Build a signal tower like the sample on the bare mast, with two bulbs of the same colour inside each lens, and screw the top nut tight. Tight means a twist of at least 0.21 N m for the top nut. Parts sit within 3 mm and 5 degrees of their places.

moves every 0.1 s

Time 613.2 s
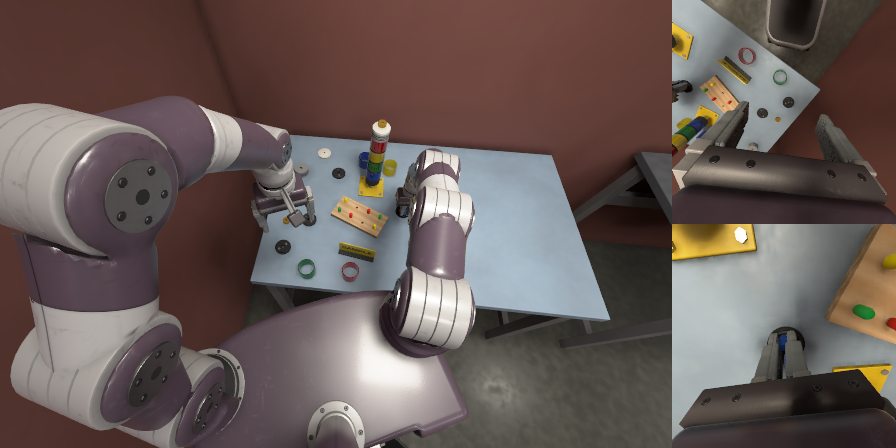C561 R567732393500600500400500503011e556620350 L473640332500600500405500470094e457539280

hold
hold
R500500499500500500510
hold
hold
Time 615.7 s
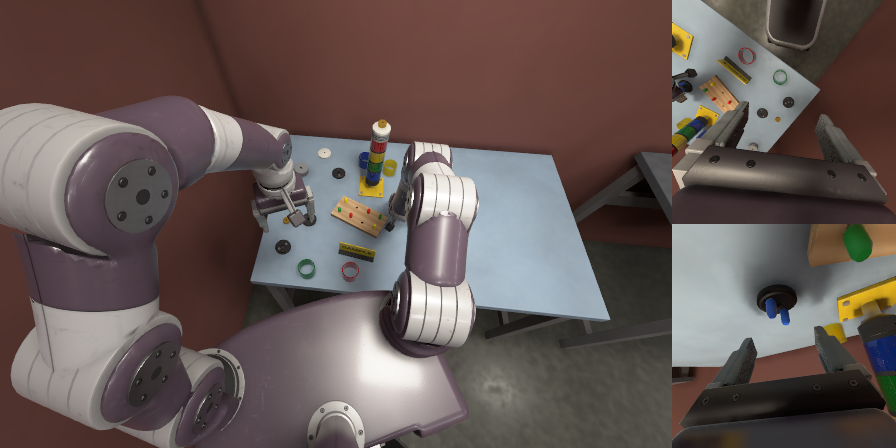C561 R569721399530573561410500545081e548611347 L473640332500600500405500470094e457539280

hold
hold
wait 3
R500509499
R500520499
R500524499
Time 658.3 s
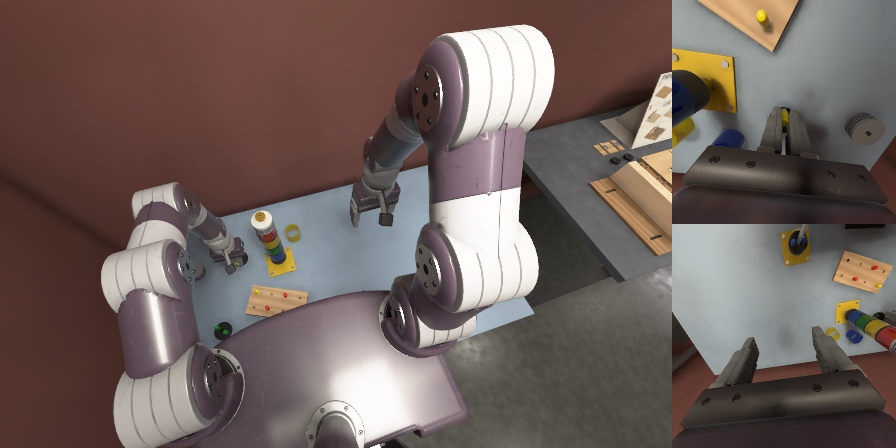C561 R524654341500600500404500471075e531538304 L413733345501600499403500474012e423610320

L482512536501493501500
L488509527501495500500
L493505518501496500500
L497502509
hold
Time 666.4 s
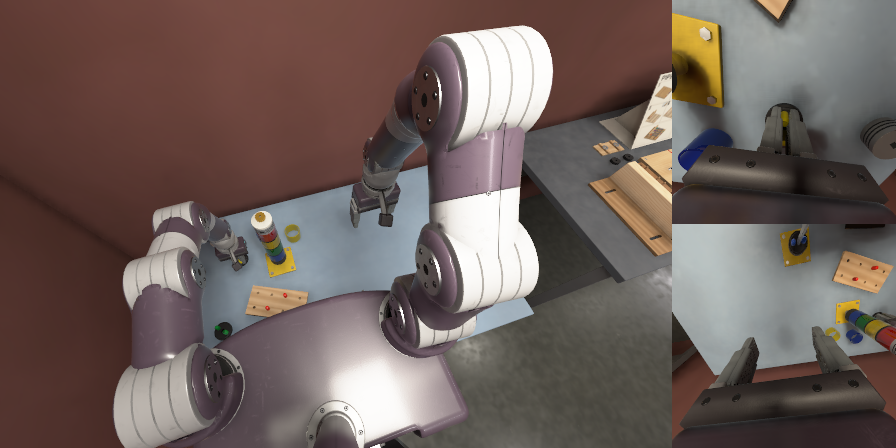C561 R524655341500600500404500471075e531539304 L412744350500600500405500468012e423625320

hold
L501500499500500500510
hold
hold
hold
L500497500
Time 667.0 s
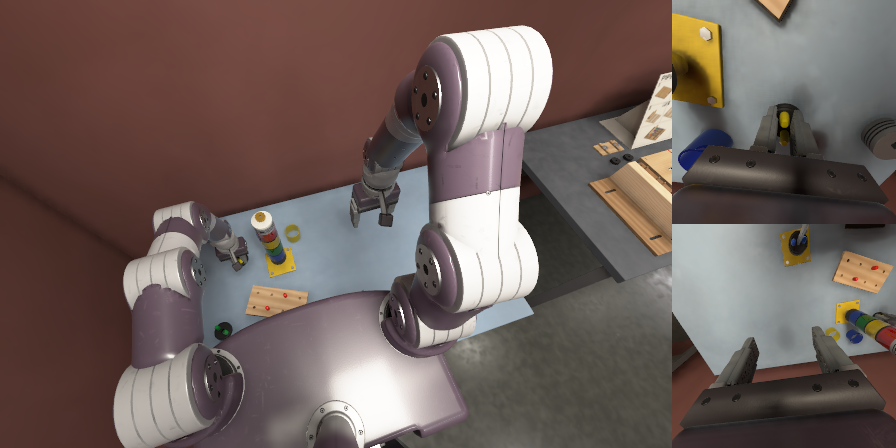C561 R524655341500600500404500471075e531539304 L412744350500600500405500468022e423625320

L500487500501500500500
L499476501502501500500
L496469506503506501500
L492466513506510502500
L488466520508514502500
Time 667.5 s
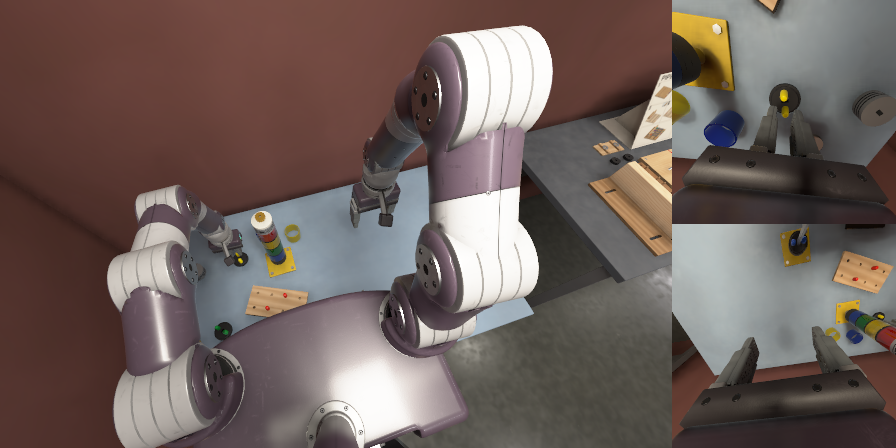C561 R524655341500600500404500471075e531539304 L410731354498600507402500478022e422613321

L485468526508516501540
L486471529508517501540
L487475529509517501540
L490480526510517500528
L493484524510517499500
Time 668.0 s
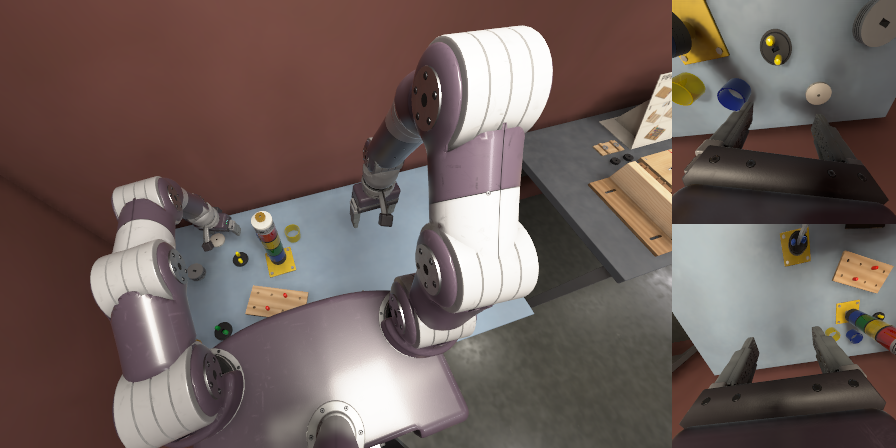C561 R524655341500600500404500471075e531539304 L403718369502597523400500509082e418605319

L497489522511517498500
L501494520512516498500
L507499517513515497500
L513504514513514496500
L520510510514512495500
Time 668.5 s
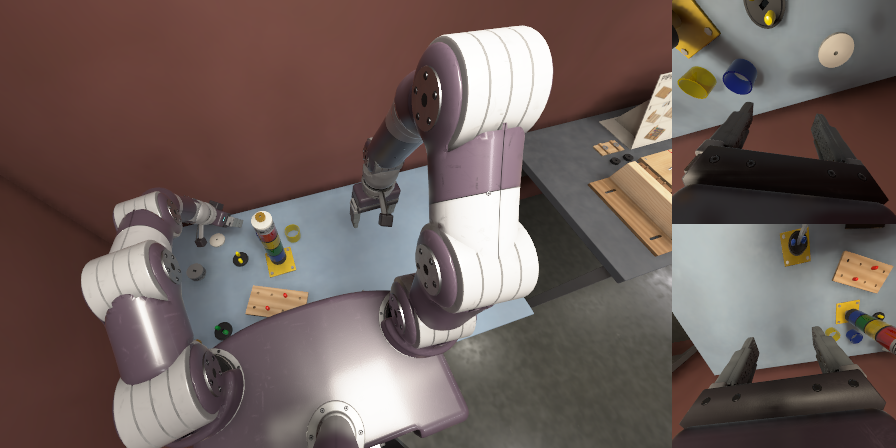C561 R524655341500600500404500471075e531539304 L407717379516590541407500536082e416611315

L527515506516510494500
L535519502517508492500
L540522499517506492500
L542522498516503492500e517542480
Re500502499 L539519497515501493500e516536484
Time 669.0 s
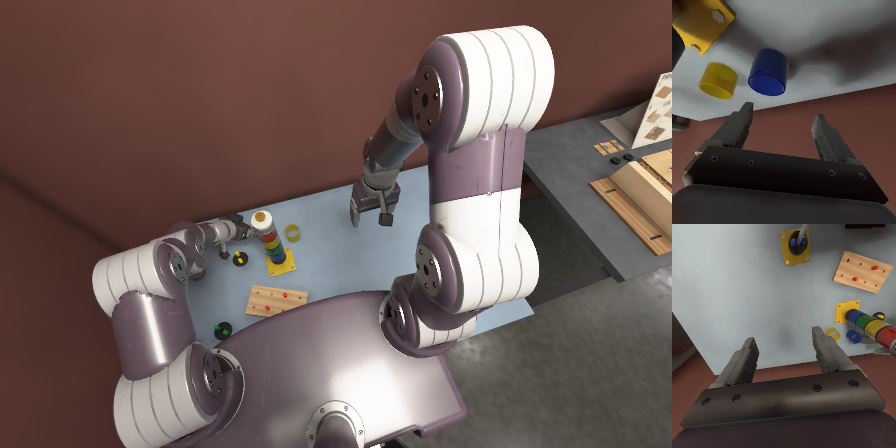C561 R524654341500600500404500471075e531538303 L425727380532572562411500546082e423629306

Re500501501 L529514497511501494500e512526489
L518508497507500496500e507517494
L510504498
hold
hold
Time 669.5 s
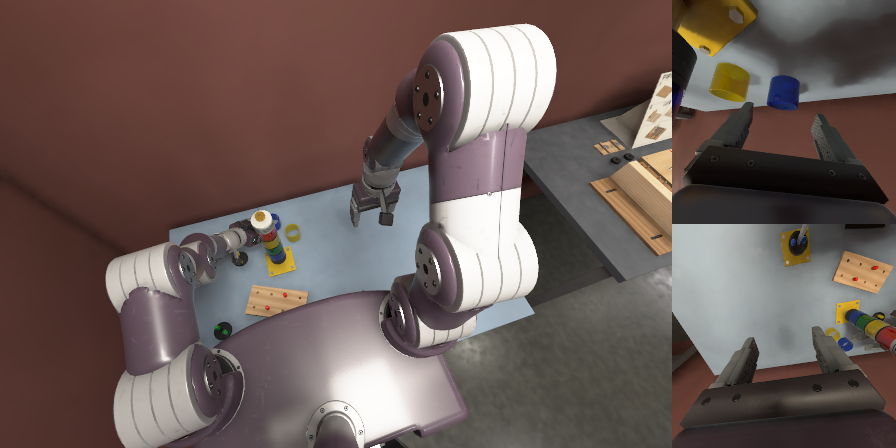C561 R524654341500600500404500471075e531538303 L432730380535565568411500546082e426636303

hold
hold
L491498501500499500500
L479497505500498500500
L464495508500496500500
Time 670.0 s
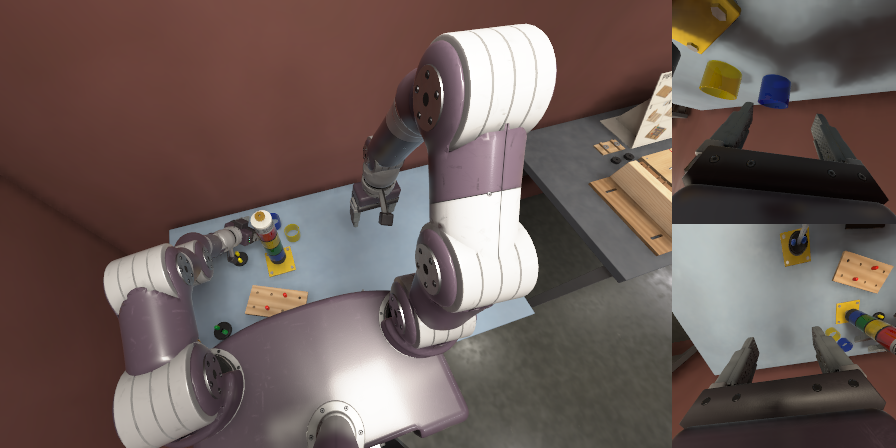C561 R523654341500600500404500471075e531538303 L426729381534565568411500545082e424637303

L455493510500494500500
L459490513500492500500
L471490515500491500500
L494491517500492501500
L516494517500493501500
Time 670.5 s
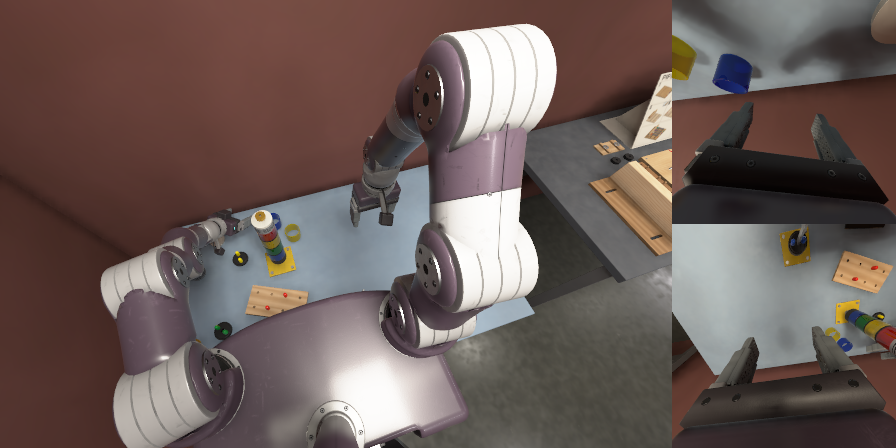C561 R524654341500600500404500471075e532538303 L413725390525565572405500532082e419637305

L537498514e524497509
L548503509e528499508
L550508502500503500500e526504504
L545510496501506500500e520506504
L531509493501506500500
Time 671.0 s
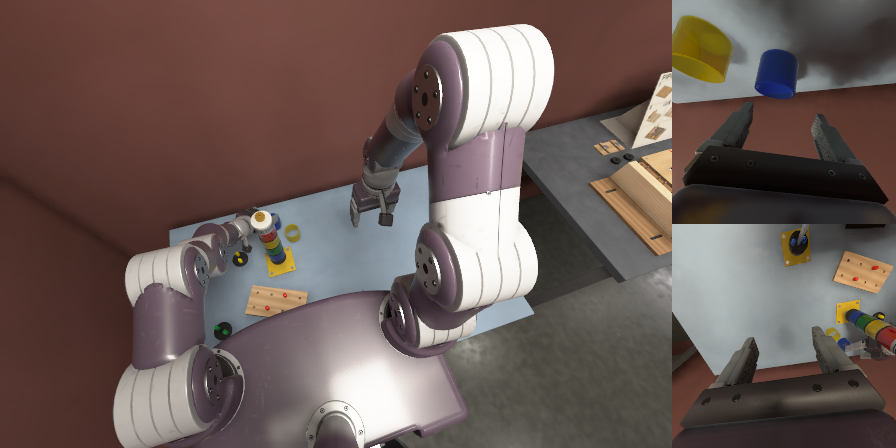C561 R523654341500600500404500471075e531538304 L435729392526565572406500535082e431638308

L517506493500505500500
L507503495500504500500
L502501498
hold
L500499499
hold
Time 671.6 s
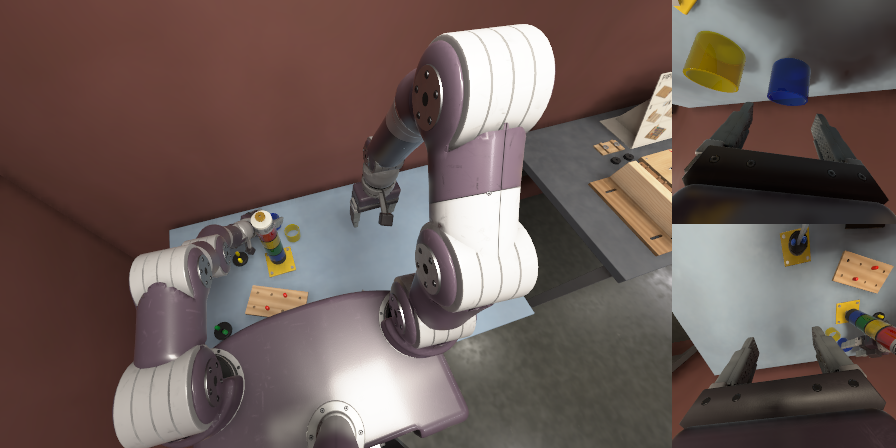C561 R524654341500600500404500471075e531538304 L438731391529565571408500539082e432639308

hold
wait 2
L501507503
L502514506
L502518504
L501516502
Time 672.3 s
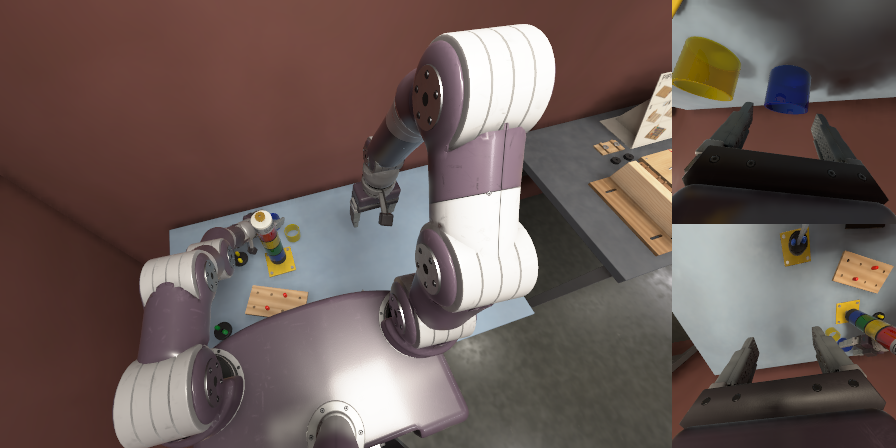C561 R523654341500600500404500471075e531538303 L439736393529565570408500539082e432646309

L501513499
L500508499
L500504499
hold
hold
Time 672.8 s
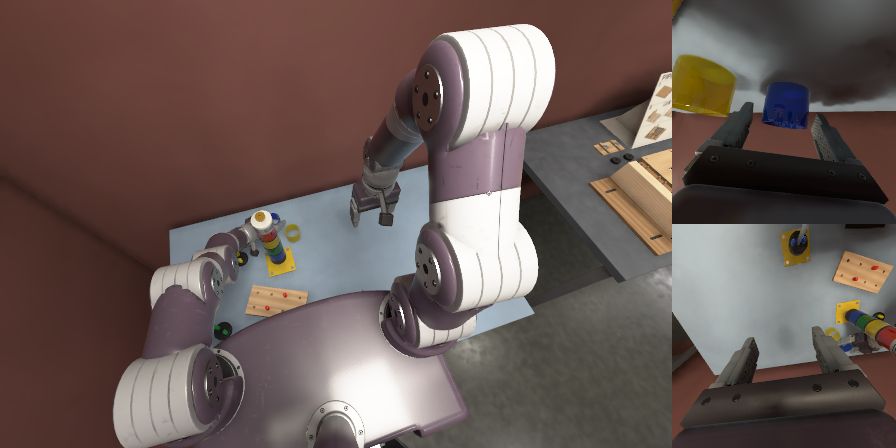C561 R524654341500600500404500471075e531538304 L439740393529565570408500539082e433651308

L500499499500500500460
L500499499500500500460
L500499499500500500460
L500499499500500500490
L500499499500500500490
L500499499500500500490
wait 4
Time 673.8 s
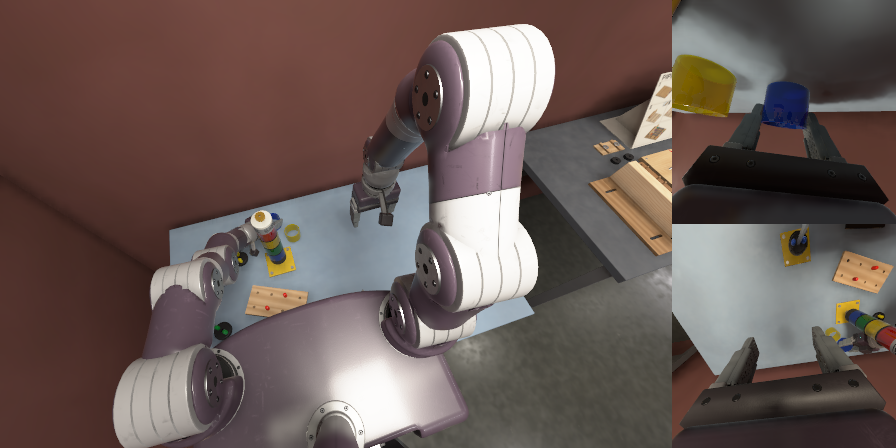C561 R523654341500600500404500471075e531538304 L439740393529565570408500539057e433651308

L497487500
L493474502500501500500
L489460505500503500500
Re500500500 L486453506500504499500e486453514
Re500500499 L486448507500504499500e485449514
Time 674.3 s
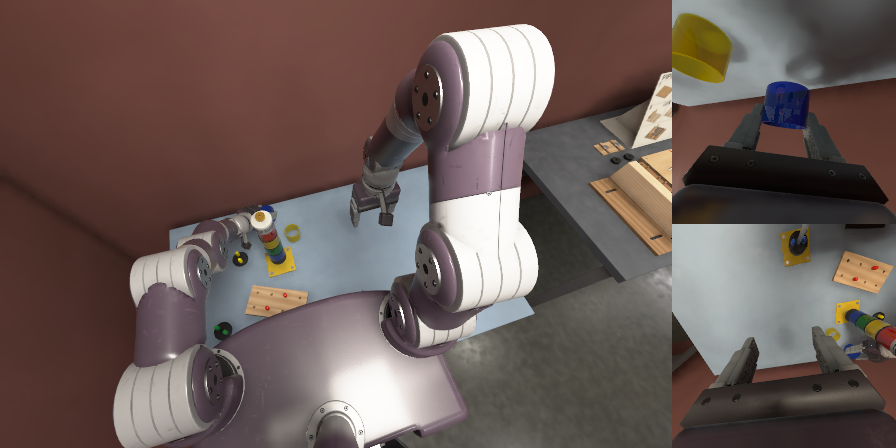C561 R524654341500600500404500471075e531538303 L435726395531564570409500541057e429636311

L488446506500504500500
L491445504
L495444502
L500444499
L505444496
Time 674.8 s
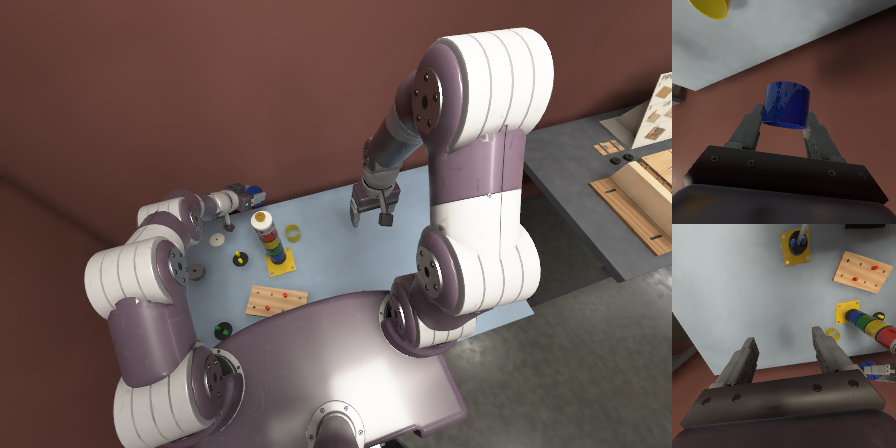C561 R524655341500600500404500471075e531539303 L430698397533564569410499544057e426609313

L510445493500499499500
L514447490500498499500
L519451486499497499500
L523454481499496500500
Re500500500 L527457477500496500500e521456476
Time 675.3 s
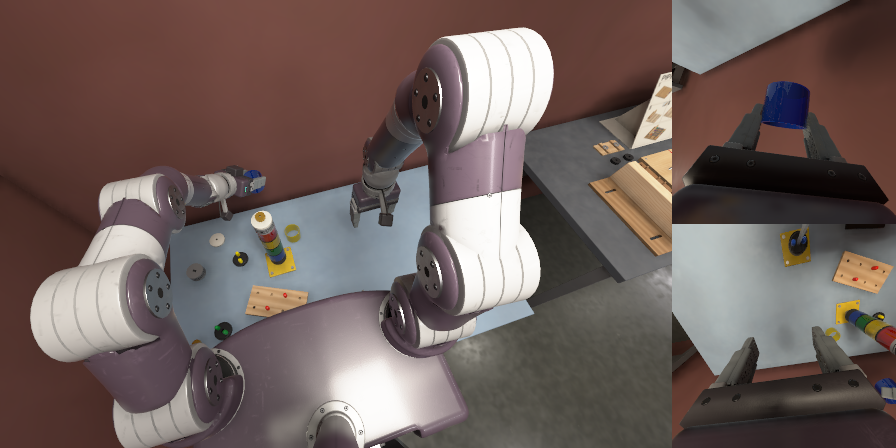C561 R524655341500600500404500471075e531539303 L438672391529565571408500538057e433584304

L531462473500496500500
L533467470500496499500
L534472467499495499500
L535477464499496500500
L535481462500497500500e519485459
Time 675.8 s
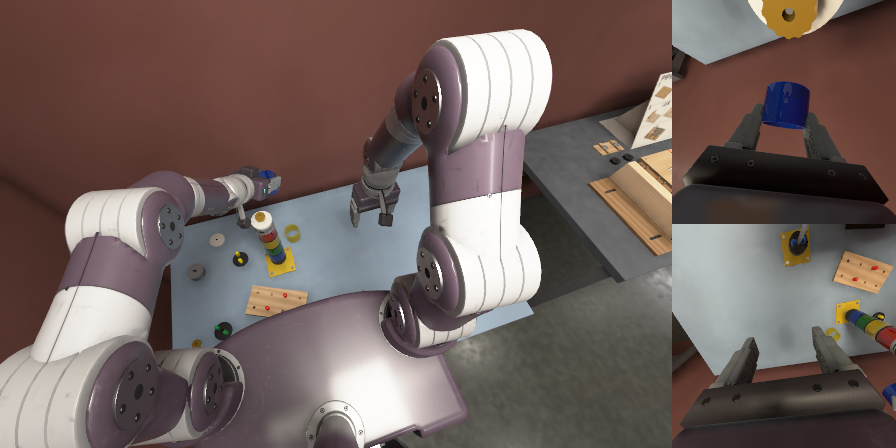C561 R523655341500600500404500471075e531539304 L454656375523564573405499530057e444569285

Re500500498 L533486462500497499500e515484466
Re500501498 L530490465499498499500e513480479
Re500501498 L522494473499499500500e509481490
Re500501498 L514498482e506486497
L507499491e503493500
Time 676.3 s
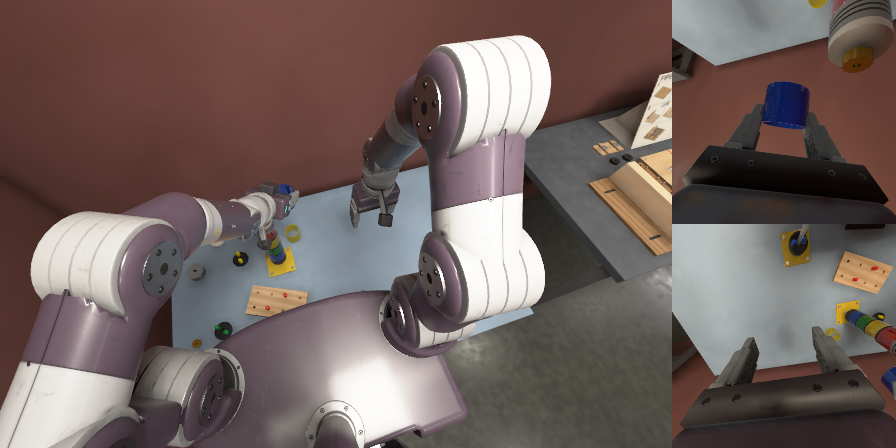C561 R523655341500600500404500471075e531540303 L467652360520564574403500526057e450561275

hold
hold
hold
B497499500
B490494500
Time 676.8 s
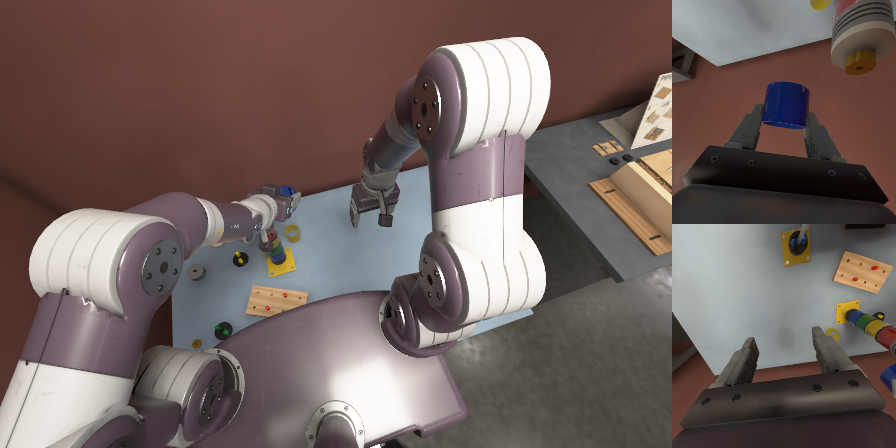C561 R524656341500600500404500471075e531540303 L468652359520565574404500526057e451560274

B479487500
B467481499
B458476499
B451471499
B446468499
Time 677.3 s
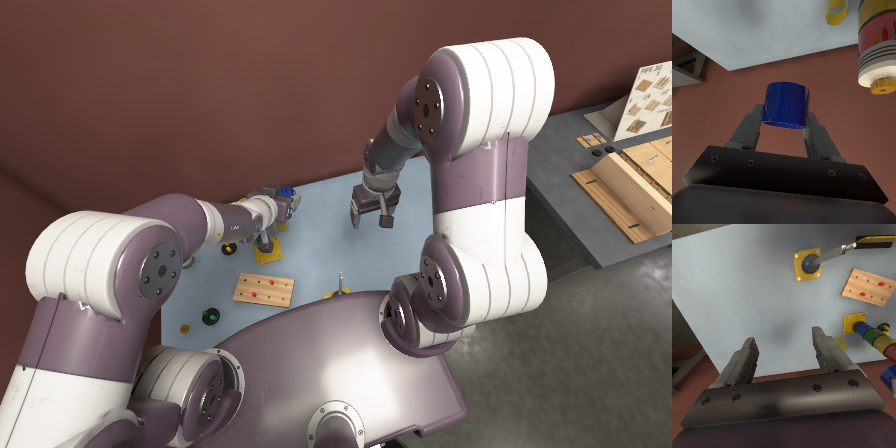C561 R524655340500600500404500471075e532540302 L468652359520564574404500527057e451560274

B444468499
B445469499
B448470500
B454473500
B463478499
